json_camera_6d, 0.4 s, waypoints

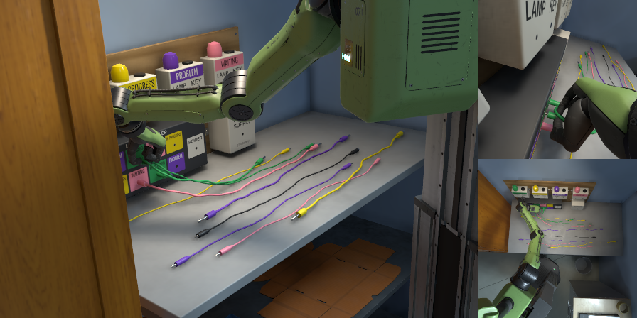R -246 15 1490, -23 83 51, 75 -18 64, 0, tips 17 37 107, 19 55 108, 7 45 63, -10 44 56. Base. Camera 1455, -6 -93 -36
{"arm": {"position": [-0.246, 0.015, 1.490], "rotation": [-0.620, -0.529, 0.579, 0.749, -0.182, 0.637], "gripper": 0.000, "thumb": [0.017, 0.037, 0.107], "index": [0.019, 0.055, 0.108], "middle": [0.007, 0.045, 0.063], "ring": [-0.010, 0.044, 0.056]}, "base": [0.000, 0.000, 0.000]}

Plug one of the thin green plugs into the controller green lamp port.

{"arm": {"position": [-0.256, 0.010, 1.498], "rotation": [-0.607, -0.559, 0.564, 0.745, -0.155, 0.648], "gripper": 0.000, "thumb": [0.021, 0.060, 0.089], "index": [0.025, 0.032, 0.090], "middle": [0.007, 0.045, 0.064], "ring": [-0.010, 0.044, 0.056]}, "base": [0.000, 0.000, -0.001]}
